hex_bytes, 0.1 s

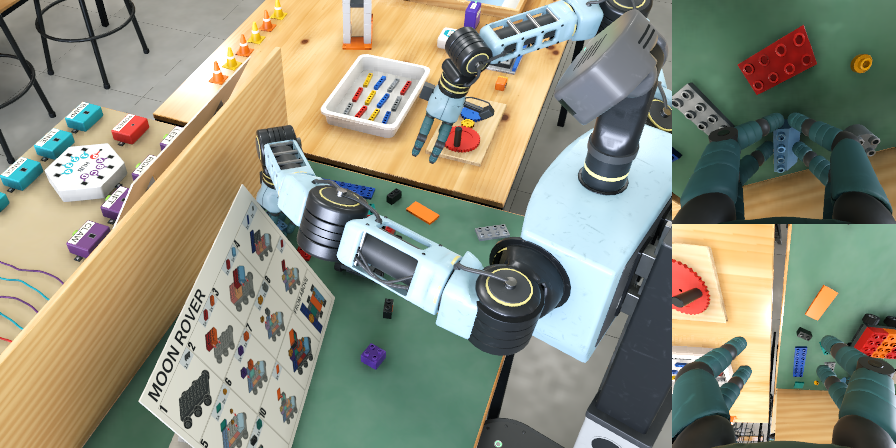R 165 931 1171, -25 97 8, -30 0 -95, 77, tips 18 -46 131, 19 47 131, -19 45 131, -19 -46 131. L -142 1052 1051, -5 100 5, -71 0 -70, 3, tips 19 11 128, 19 -8 127, -19 -17 130, -19 17 130. Base. Camera 1973, -2 71 71, 100 3 0

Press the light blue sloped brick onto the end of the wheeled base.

80080080080080080051180080080080080080080080080080080080080880380080F7FF8E6FF8800800800800800800800800800800800800800800800
